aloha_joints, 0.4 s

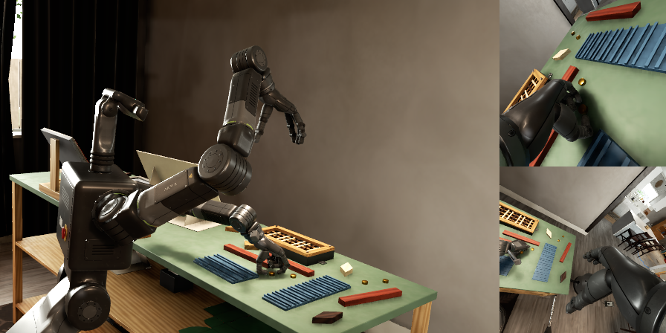R joints 136 44 -69 79 -90 115 -143, 423 -275 1361, 0 0 -100, 100 0 0, 96, tips 15 -12 123, 21 106 124, 4 106 125, -13 107 122, -28 104 102. L joints 75 14 -79 82 40 -71 57, 582 -24 859, 2 0 -100, -97 22 -2, 18, tips 17 -24 107, 17 -70 108, 7 -44 74, -10 -40 66, -22 -39 59. Torso joints 263. Base. Camera -291 -1600 1572, 43 88 -19, 90 -42 7
[1.311, 0.244, -1.382, 1.430, 0.690, -1.238, 1.001, 0.19, 0.017, -0.024, 0.107, 0.017, -0.070, 0.108, 0.007, -0.044, 0.074, -0.010, -0.040, 0.066, -0.022, -0.039, 0.059, 2.378, 0.760, -1.204, 1.385, -1.578, 2.010, -2.504, 1.00, 0.015, -0.012, 0.123, 0.021, 0.106, 0.124, 0.004, 0.106, 0.125, -0.013, 0.107, 0.122, -0.028, 0.104, 0.102, 0.263, 0.000, 0.000, 0.000]

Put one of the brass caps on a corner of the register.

[1.303, 0.245, -1.384, 1.426, 0.681, -1.222, 1.007, 0.17, 0.017, -0.026, 0.106, 0.017, -0.067, 0.108, 0.007, -0.044, 0.074, -0.010, -0.040, 0.066, -0.021, -0.039, 0.059, 2.378, 0.760, -1.204, 1.385, -1.579, 2.010, -2.505, 1.00, 0.015, -0.012, 0.123, 0.021, 0.106, 0.124, 0.004, 0.106, 0.125, -0.013, 0.107, 0.122, -0.028, 0.104, 0.102, 0.263, 0.000, 0.000, 0.000]
